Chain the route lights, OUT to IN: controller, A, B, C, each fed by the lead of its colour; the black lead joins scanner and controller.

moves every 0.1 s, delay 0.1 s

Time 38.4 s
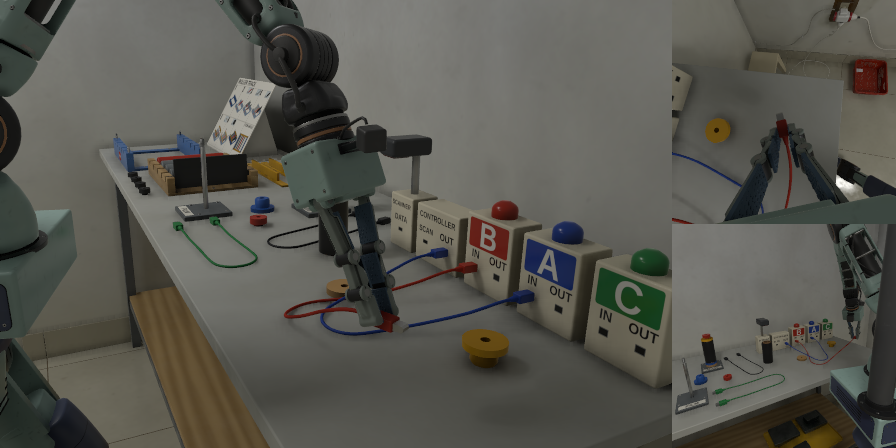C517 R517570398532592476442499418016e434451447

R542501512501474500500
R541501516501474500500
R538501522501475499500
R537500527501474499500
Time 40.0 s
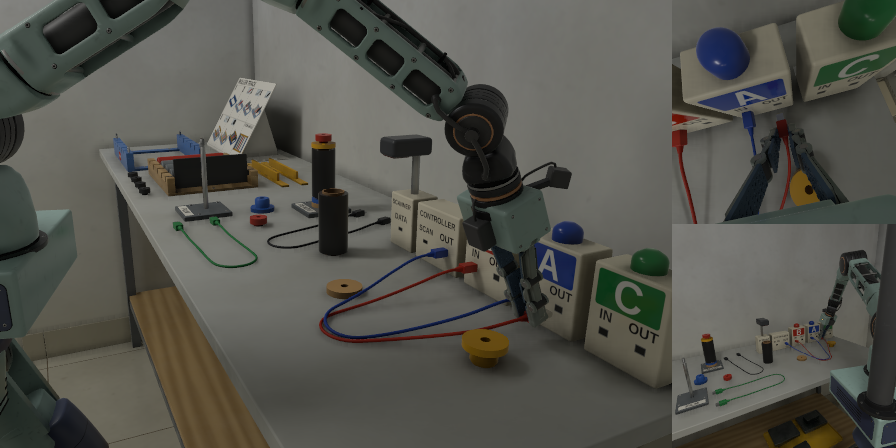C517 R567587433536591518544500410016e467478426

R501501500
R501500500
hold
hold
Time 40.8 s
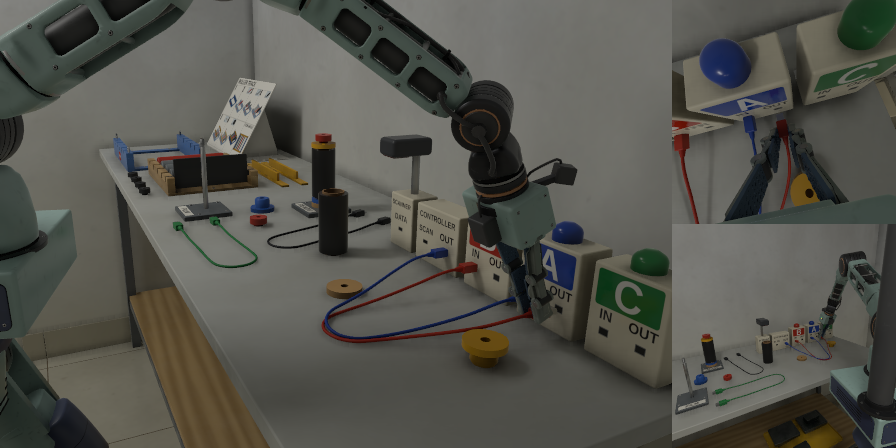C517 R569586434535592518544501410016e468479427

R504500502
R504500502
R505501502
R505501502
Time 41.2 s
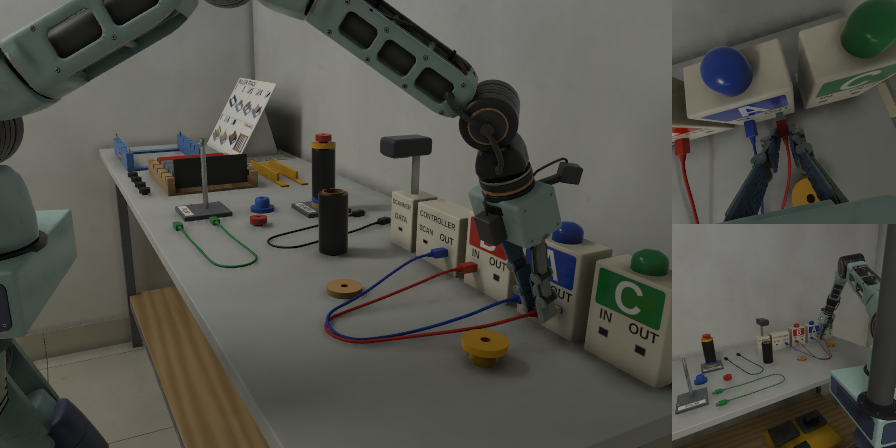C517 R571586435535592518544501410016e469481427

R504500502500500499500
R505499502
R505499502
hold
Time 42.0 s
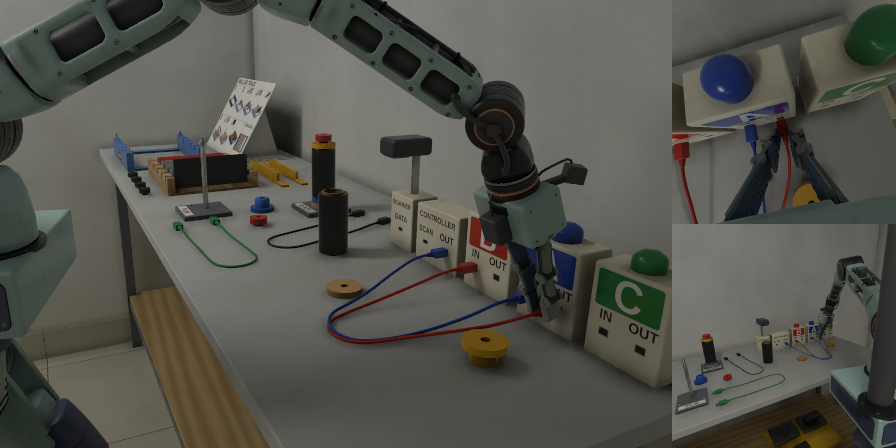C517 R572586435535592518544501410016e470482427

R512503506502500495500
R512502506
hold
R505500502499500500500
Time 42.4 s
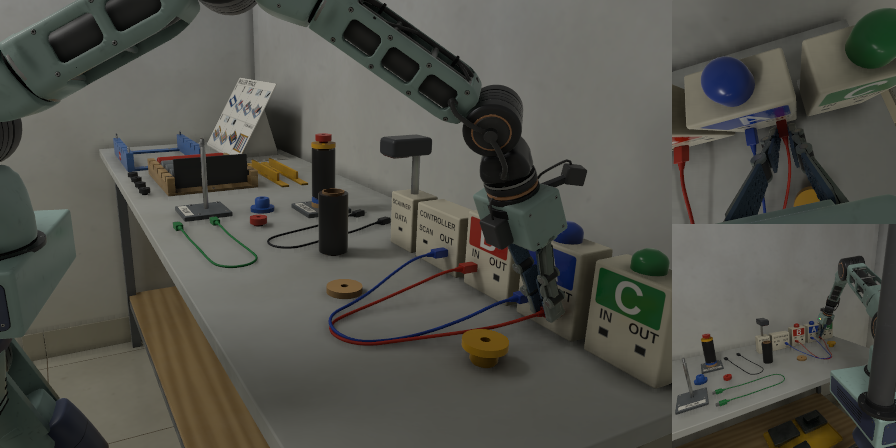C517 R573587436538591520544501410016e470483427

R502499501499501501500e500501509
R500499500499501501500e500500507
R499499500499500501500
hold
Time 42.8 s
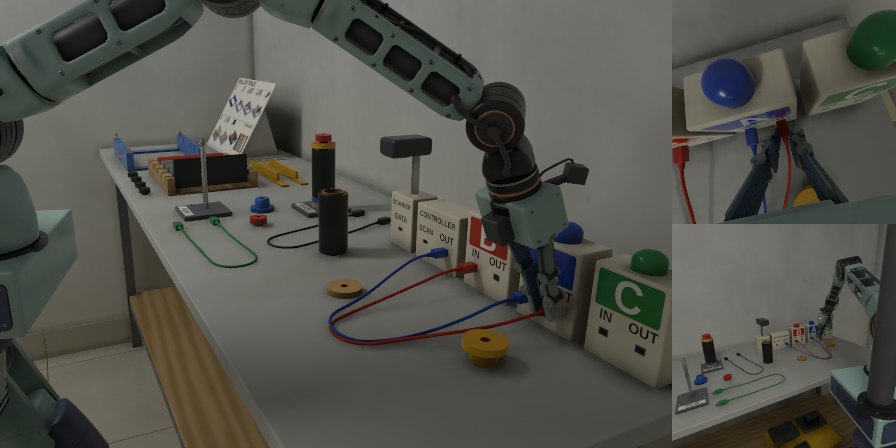C517 R573586436536592518544500410016e470483429

R498499499500500501500
hold
hold
R498499499500500501514
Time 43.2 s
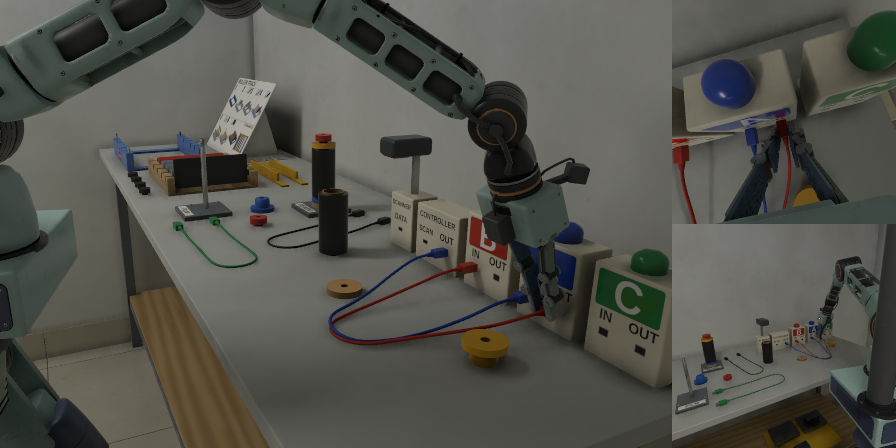C517 R573586436536592518544500410016e470483429

hold
hold
hold
hold
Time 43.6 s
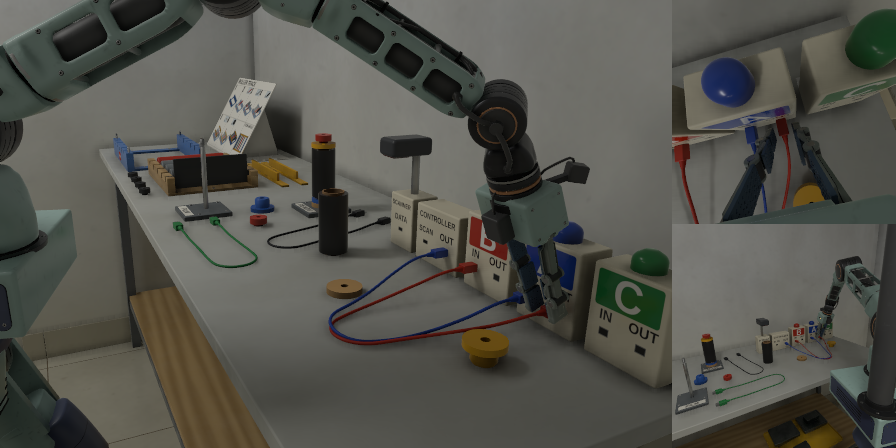C517 R573586436535592518544501410030e470483429

hold
R491491498
R480481498
R466477508500497500500
R456482522500493500500
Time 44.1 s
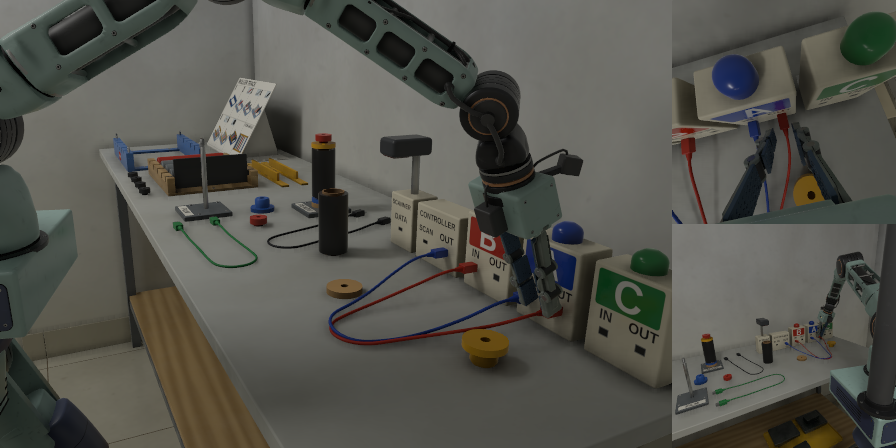C517 R569582435535592518544501410030e467477429

R453488533500490500500
R454493539500488501500
R457497542500487501500
R458500544500486501500
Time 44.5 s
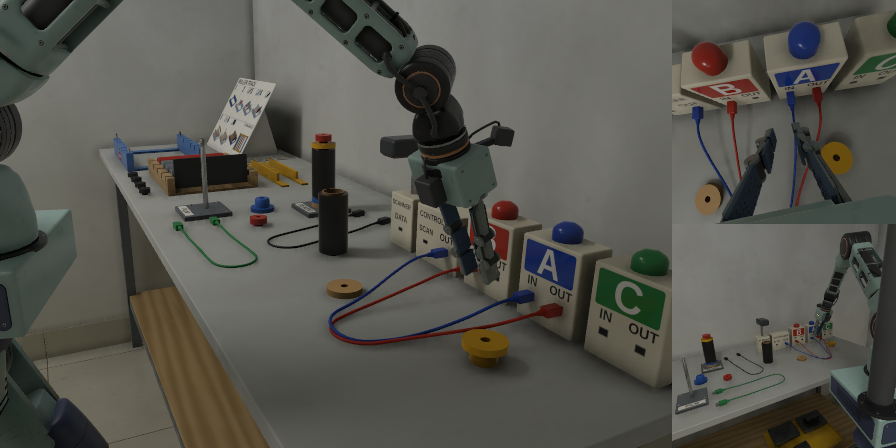C517 R547576450533592523558500419030e452460431

R458500544500485501500
R458500544500485501500
R458500544500484501500
R459500543500484501500e487492509
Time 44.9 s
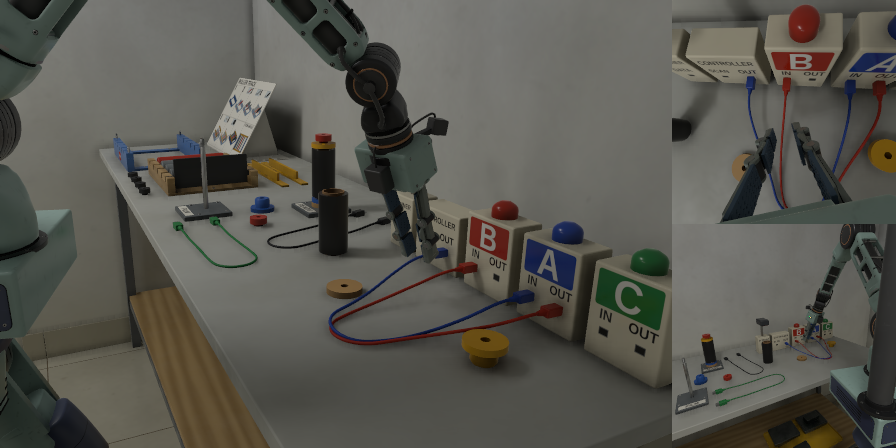C517 R530576467527592529573500431030e446455433

R460500544501483501500e488493509
R459500545501483500500
R459501543500483500500
R459500544500482501500
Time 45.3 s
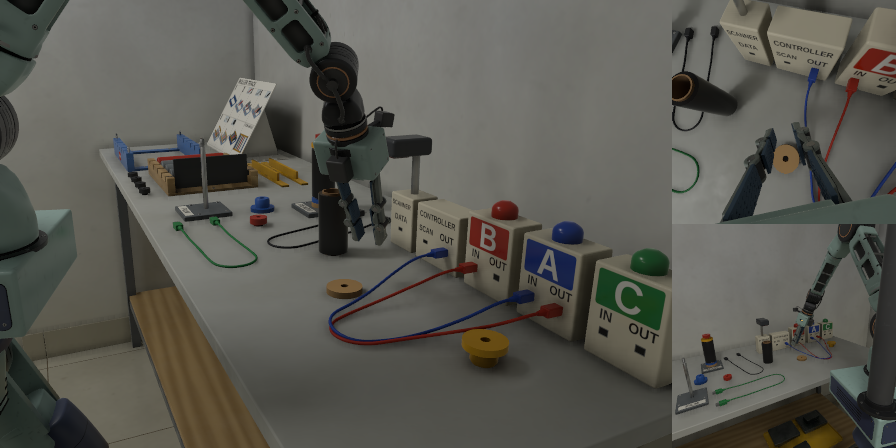C517 R510576489518592535589500455030e439451438

R461500544501482501500
R460500544501483501500
R459500544500483500500
R459500544500483500500
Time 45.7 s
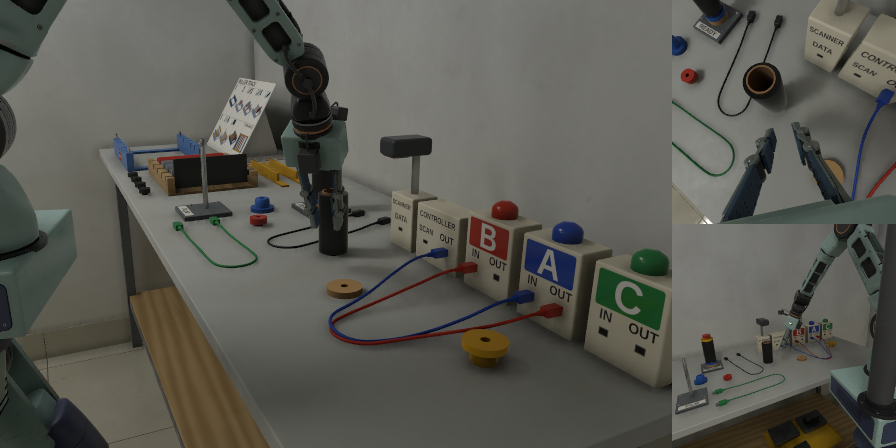C517 R494576506509592539597500477030e437451441

R459500544501483500500
R459500545501483501500
R460500544500483501500
R460500545500484500500
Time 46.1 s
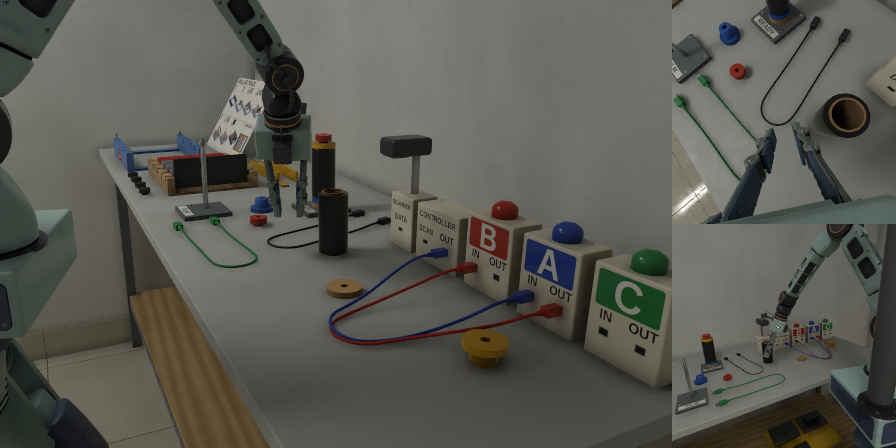C517 R476576525499592540600500503030e435452448

R460500544501485500500
R459500545501485500500e494509525
R460501544501486500500e492510527
R459501544501487500500
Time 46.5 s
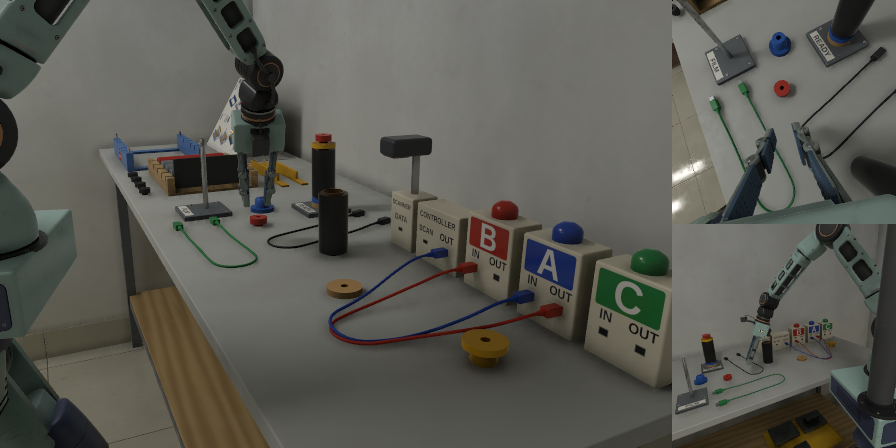C517 R458576545489592538596500527030e434456459

R460503543500489500500
R461507542500490500500
R468512535501492500500
R478514525501495500500
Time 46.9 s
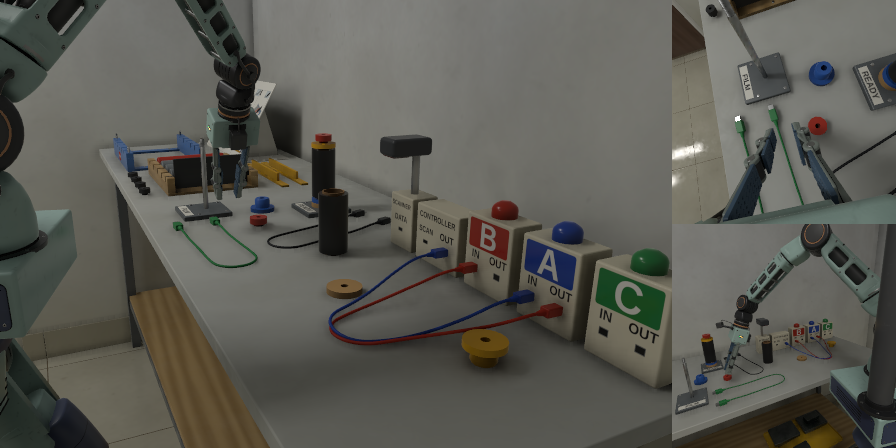C517 R438578566482592535589500545030e429464475

R488515513501497501500
R496515505
R500510500
R500505499
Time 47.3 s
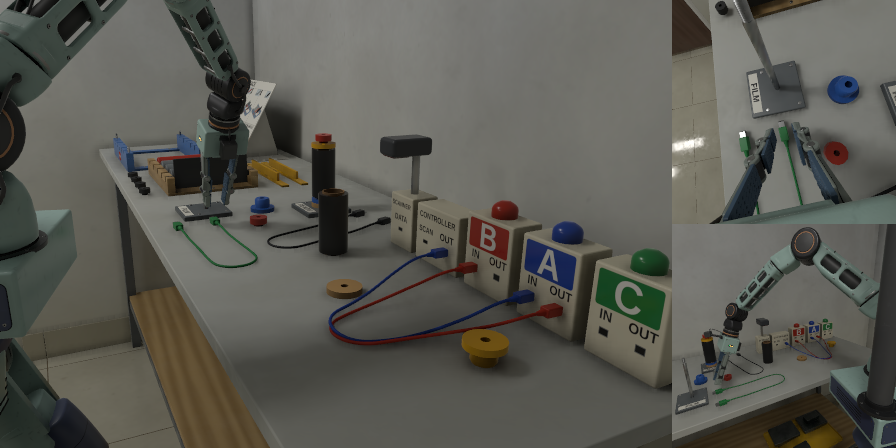C517 R434584572480592535587501548030e430468479

hold
hold
hold
R499506499
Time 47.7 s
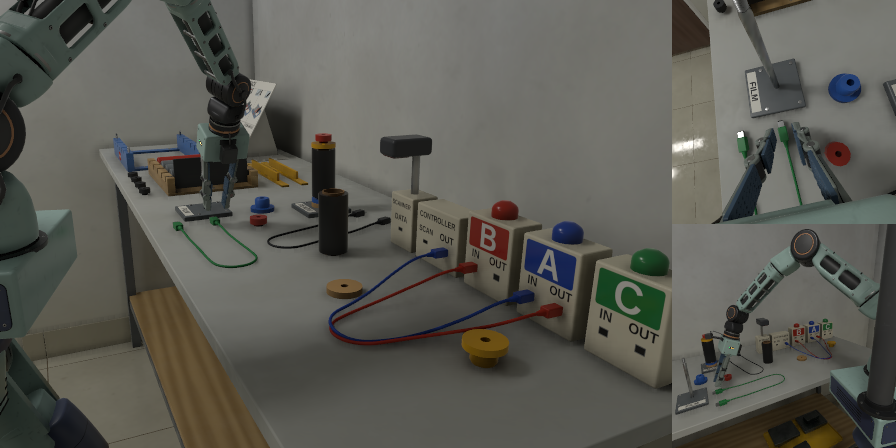C517 R434586571480591535588501548030e431469479

R498513497500500499500
R498519496
R499520497
R499517498
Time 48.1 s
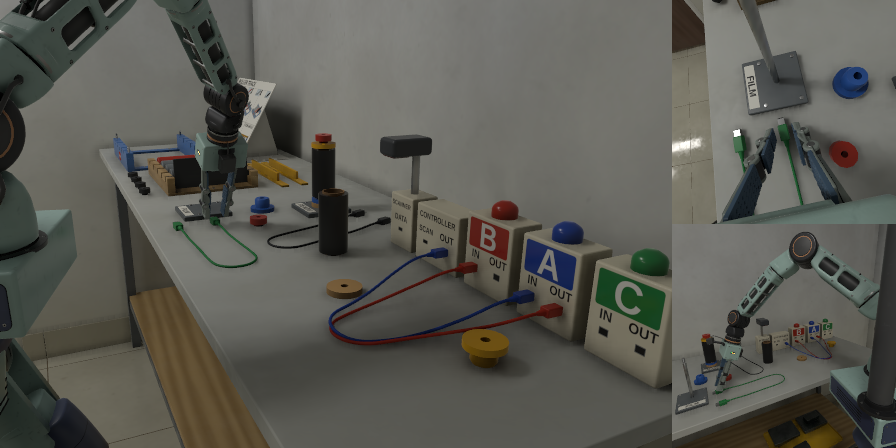C517 R433593570481592535587500548030e432472480

R500512499
hold
R500506500500500500490
R500506500500500500490
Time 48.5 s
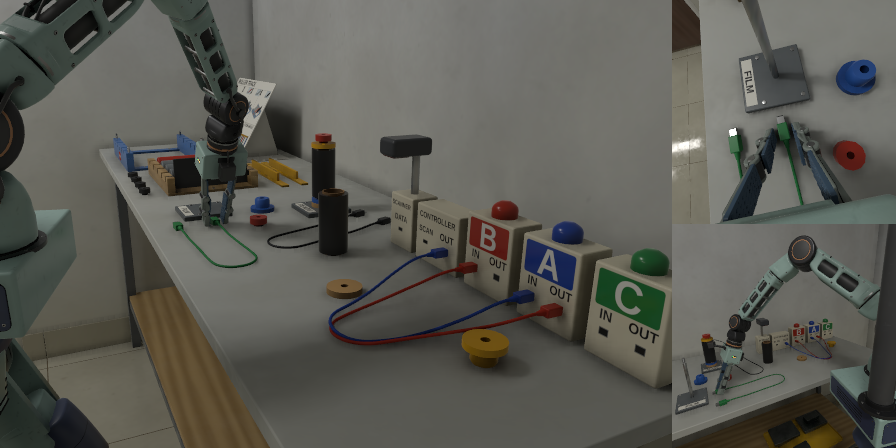C517 R433595570480591536588500548030e433473481

R500506500500500500490
R502506500500500499490
R502505500500500499490
R502505500500500499483
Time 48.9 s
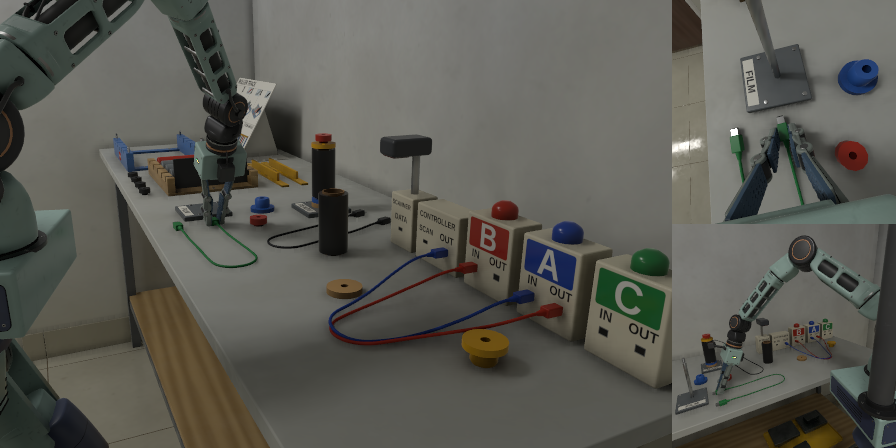C517 R432595570480591536587500549017e433473481

hold
hold
R502505500499500500500
hold
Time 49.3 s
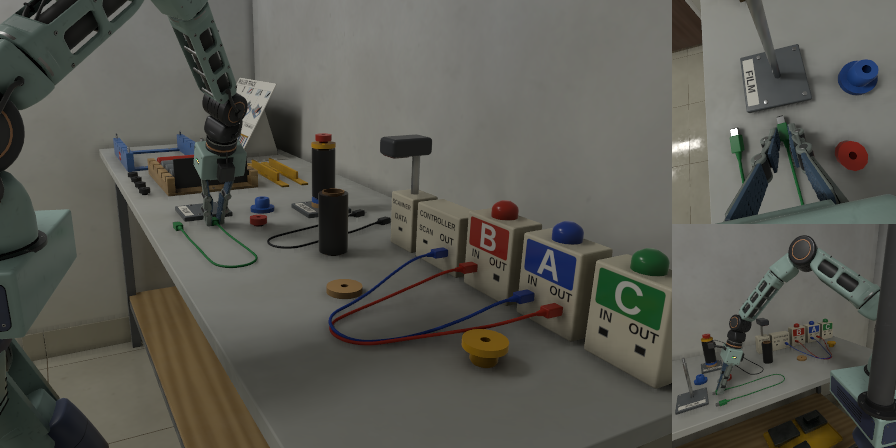C517 R432595570480591536587500549016e433473481

hold
R502490500500501499500
R504475498500502499500
R509459488500505500500
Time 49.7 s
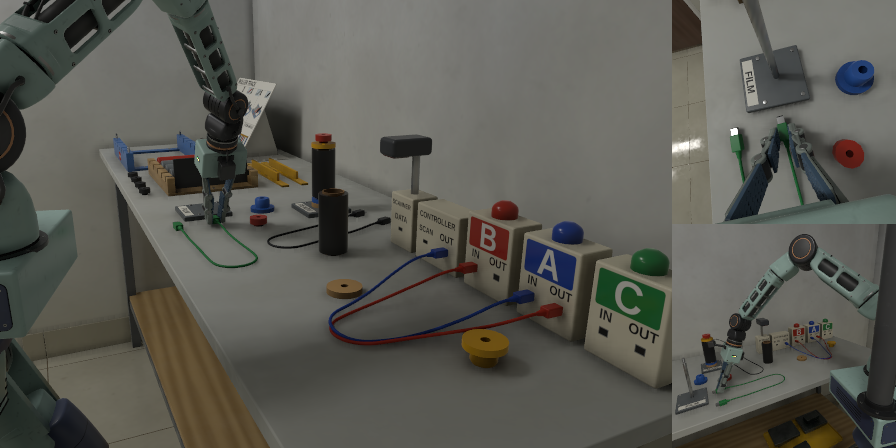C517 R433592570481591536588499548016e433472480

R517455474499507500500
R526464461500508500500
R531478452500509501500e498474462
R534490447499510501500
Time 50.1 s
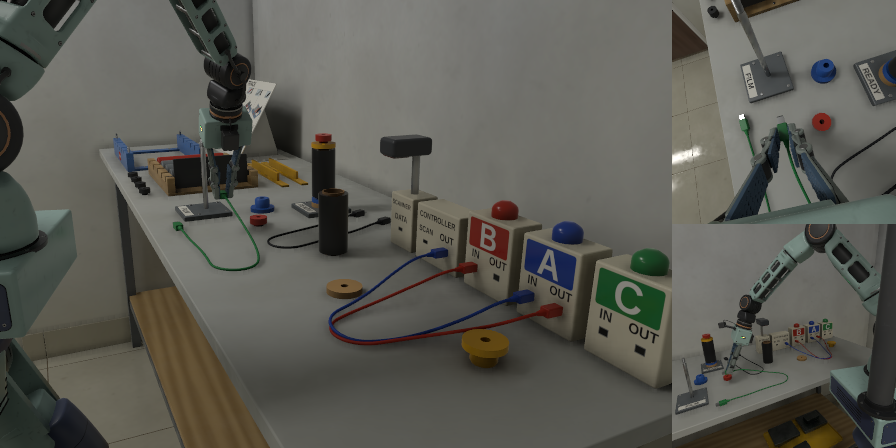C517 R442576557486591538593499538016e429459467

R534496448499510501500
R535499447499510500500
R535500447499511500500
R535500447499512500500
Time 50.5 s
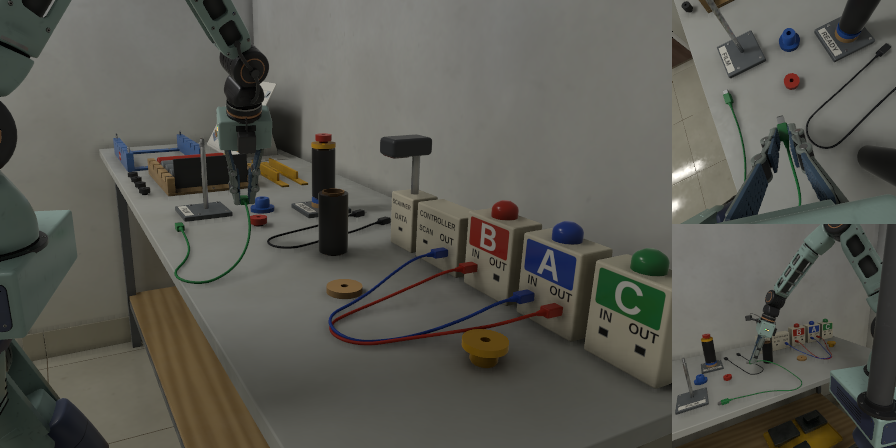C517 R457574533491591540597499523016e430451452

R534500448500512500500
R535500447500512500500
R534500448499512500500
R534500448499513500500
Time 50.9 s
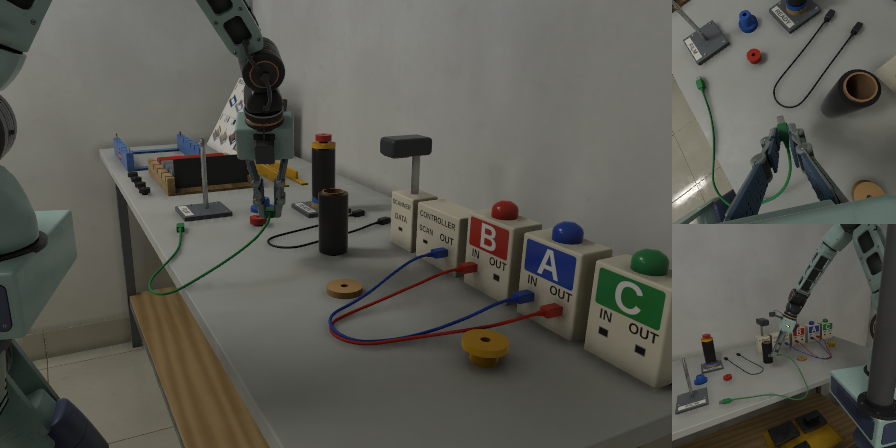C517 R474573507500591541600500502016e430447436

R533500448499513500500
R535500447499514500500
R535500447499514500500e501498486
R535500447500514500500e503500487
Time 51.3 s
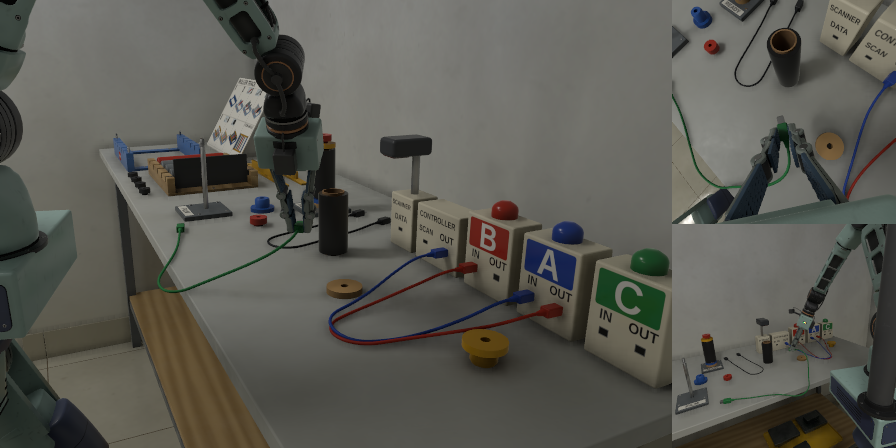C517 R489573484508591540598500481016e431446428

R535500447500514499500
R535500447499514500500
R535500448499514500500
R535500448499514500500
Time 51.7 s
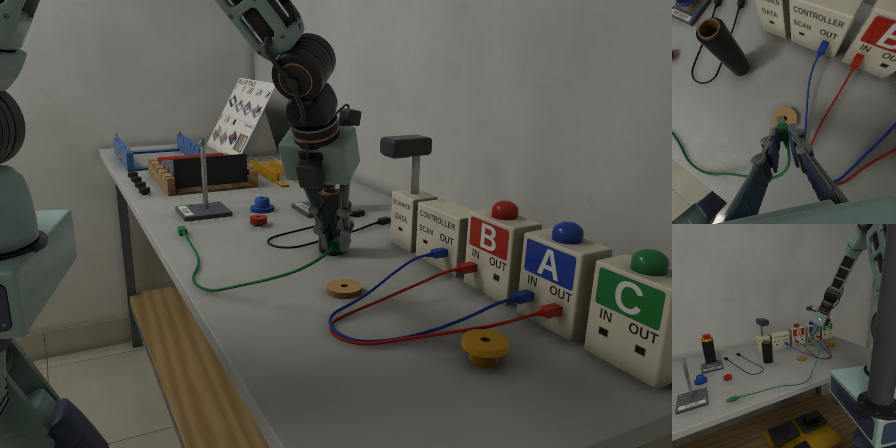C517 R503573463515591538593500463016e433446423

R535500447500514499500
R535500447500513499500
R535500447499513500500
R536500448499514500500
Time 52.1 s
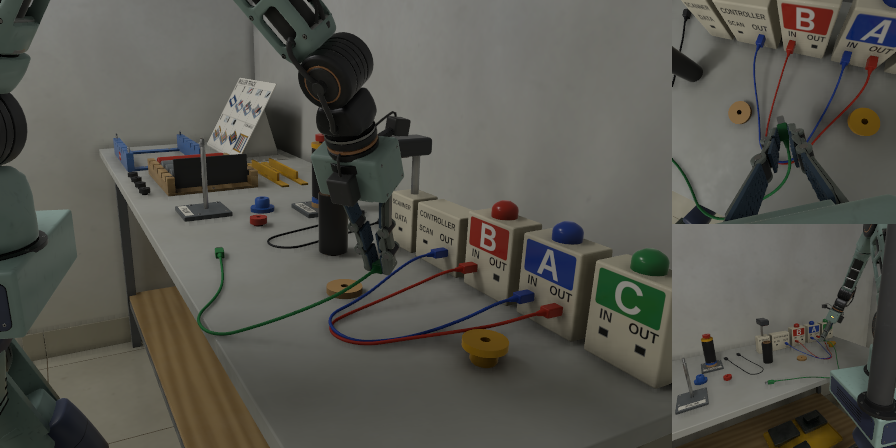C517 R520573437523591534582500443016e439450415

R535500448500513499500
R535500448500513499500
R536499447499513499500
R537500449499512499500e520518491
